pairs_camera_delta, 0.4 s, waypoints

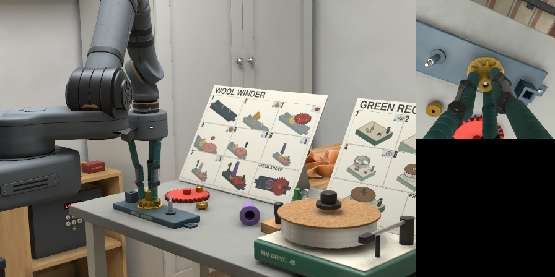R -142 131 1676, 2 98 18, -96 7 -28, 21. Base. Camera 482, -2 -98 -18

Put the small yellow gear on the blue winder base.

position x=+0 y=+2 z=+0 rotation rx=+0.1 ry=+0.0 rz=+0.0 grip=-4 | base forward=+0 left=+0 turn_left=+0.0
